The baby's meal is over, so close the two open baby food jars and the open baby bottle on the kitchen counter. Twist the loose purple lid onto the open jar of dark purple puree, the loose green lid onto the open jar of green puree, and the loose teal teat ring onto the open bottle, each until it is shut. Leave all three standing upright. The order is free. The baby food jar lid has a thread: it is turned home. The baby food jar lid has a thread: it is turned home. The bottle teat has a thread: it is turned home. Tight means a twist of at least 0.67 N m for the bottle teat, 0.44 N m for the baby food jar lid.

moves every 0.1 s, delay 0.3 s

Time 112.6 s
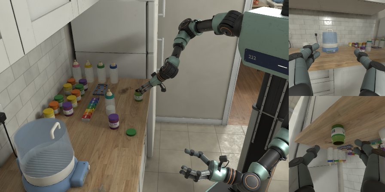C531 R502686585444571544438500421089t500447645i512552647m488552646e567606621 L540676421406479527527506596089t500554645i512448647m488448646e653653447

hold
R501498500
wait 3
R498502502t500507500i500495500m500494500
R494507505
R490514508i500495500m500494500
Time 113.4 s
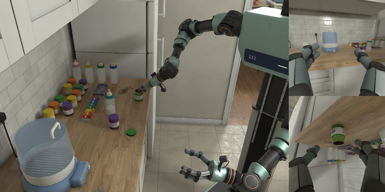C531 R502686585444571544438500422089t500447645i512552647m488552646e567606621 L539676421406479527527505596089t500554645i512448647m488448646e653653447

R486519510t500502500i500495500m500495500
R484521511i500495500m500495500
R485521511t500501500i500495500m500495500
R488516508t500502500i500495500m500495500
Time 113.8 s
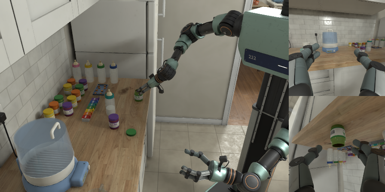C531 R499691588445571544438500422077t500453645i512547646m488546646e571612620 L540676421406479527527505596089t500554645i512448647m488448646e653653447

R492510506t500503500i500495500m500495500
R497504503t500504500i500495500m500495500
Rt500505500i500495500m500495500
Rt500505500i500495500m500495500
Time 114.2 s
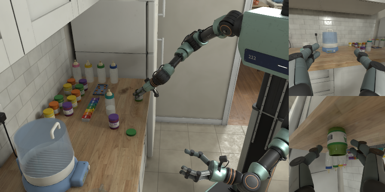C531 R492699591445571544438500422070t500454645i512542646m488541646e576623616 L539676421406479527527505596089t500554645i512448647m488448646e653653447

Rt500505500i500495500m500495500
Rt500505500i500495500m500495500
Rt500505500i500495500m500495500
Rt500505500i500495500m500495500
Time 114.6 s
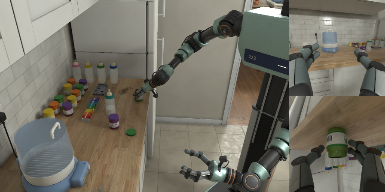C531 R492700592444571544438500422057t500460645i512535647m488534646e577625616 L540676421406479527527505596089t500554645i512448647m488448646e653653447

Rt500505500i500495500m500495500
Ri500497500m500497500
Rt500513497i500491498m500491498
Rt500522494i500484496m500484496
Rt500524493i500481495m500481495
Rt500525493i500480495m500480495
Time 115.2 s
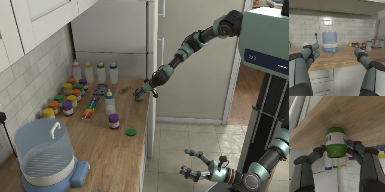C531 R491700592444571544438500422049t500464646i512531647m488531647e577625616 L539676421406479527527505596089t500554645i512448647m488448646e653653447

hold
R501497500
R501489500
R502481499500499500500
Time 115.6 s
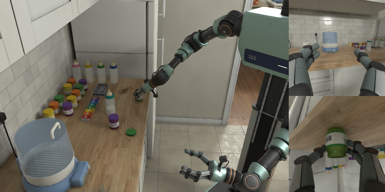C531 R491700592444571544438500422046t500466645i512530647m488529647e577625616 L539676421406479527527505596089t500554645i512448647m488448646e653653447

R503476492500497500500
R505476483500494500500
R509480467500488499500
R512486452499482499500
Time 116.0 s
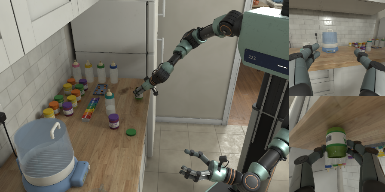C531 R491696592444571543439500421046t500466645i512530647m488529647e574620618 L539676421406479527527505596089t500554645i512448647m488448646e653653447

R514488439499478500500
R515488434499475500500
R515487431499474500500
R515487430498473500500
